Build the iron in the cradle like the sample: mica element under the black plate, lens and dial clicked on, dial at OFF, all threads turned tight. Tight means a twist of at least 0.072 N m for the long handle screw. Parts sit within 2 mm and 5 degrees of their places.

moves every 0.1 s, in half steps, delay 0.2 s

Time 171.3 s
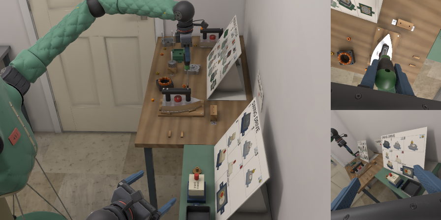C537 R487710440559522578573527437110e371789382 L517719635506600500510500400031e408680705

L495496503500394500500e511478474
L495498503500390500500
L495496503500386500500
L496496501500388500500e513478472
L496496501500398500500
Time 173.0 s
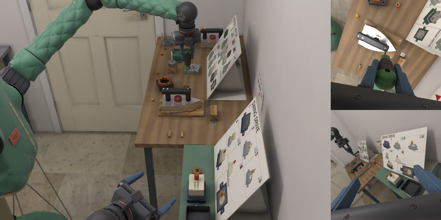C537 R487710440559522578573527437110e371789382 L516719635499600506599500515031e408668699

L498498501
L497500503
L497506503
L497510503500508500500
L500508502500548500500
L500508502498590500500e513526505
L500508502498608500500e510530509
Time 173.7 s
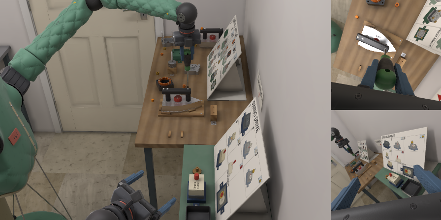C537 R487709440559522578573527437110e371789382 L516720635500600506600500507031e408668699

L500508502498612500500e512534509
L501508502498612501500e515536508
L501508502500610502500e515536508
L500508500498608500500e515534506
L498508500498608500500e513532505
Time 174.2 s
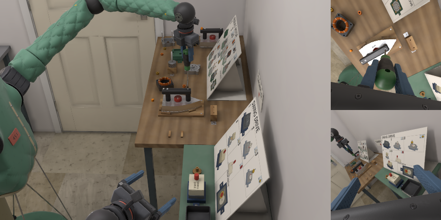C537 R487710440559522578573527437110e371789382 L517720635504600503559500420031e408674703

L498508500500608500500e516532502
L498508500500608500500e516530500
L498508501500608502500
L498508501498608501500
L497508503498608500500
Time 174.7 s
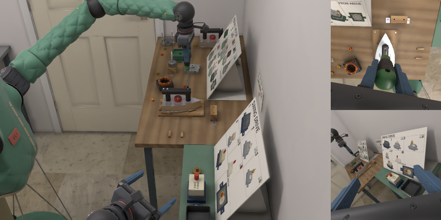C537 R487710440559522578573527437110e371789382 L517720634505600498463500407031e409681705

L496508501500608500500e518526494
L496508501500608500500e519520490
L496508501500608500500e521522489
L497508503500610500500e521524489
L497508503500610500500e522524487
